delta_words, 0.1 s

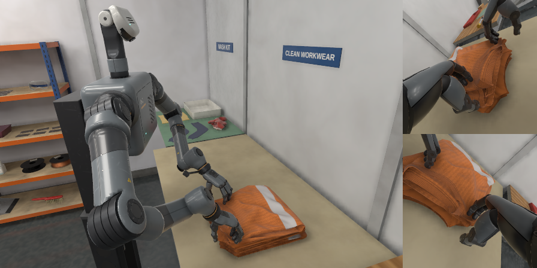R 43 704 702, -8 100 -3, 96 9 27, 51, tips 17 13 124, 27 80 125, 6 80 124, -16 81 121. L 35 698 917, 8 99 -6, -86 10 49, 50, tips 17 -13 123, 27 -80 125, 6 -80 124, -16 -80 121. Base. Camera 791, -2 38 92, 100 6 0

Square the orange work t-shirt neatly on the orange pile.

R left 9 up 3 near 4 tipaway 0 close 1t500500500i500501499m500500500r500500500 L left 2 up 4 away 4 tipaway 0 open 1t500500500i500500500m500500500r500501500 B500500500
